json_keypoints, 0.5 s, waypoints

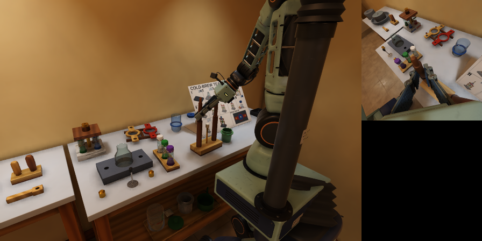R 392 -6 938, 42 55 -72, 80 -60 0, 16. Base. Camera -260 537 1278, 76 -51 -40, -56 -83 -1
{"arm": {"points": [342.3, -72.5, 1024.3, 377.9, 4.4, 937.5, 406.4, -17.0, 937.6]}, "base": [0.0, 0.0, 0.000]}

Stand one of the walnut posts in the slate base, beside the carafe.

{"arm": {"points": [344.9, -65.3, 1065.4, 386.5, 7.7, 979.2, 402.6, -4.1, 979.2]}, "base": [0.0, 0.1, 0.000]}
